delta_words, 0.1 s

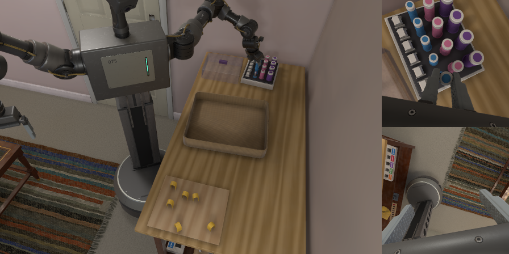R -589 723 577, 0 100 0, -96 0 -29, 110. L 425 1035 1443, 41 87 28, 56 0 -83, 20. Base. Camera 1194, 0 75 66, 100 -1 0

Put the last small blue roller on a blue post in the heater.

R near 1 L down 1 away 4 ccw 1 close 6 B500500500
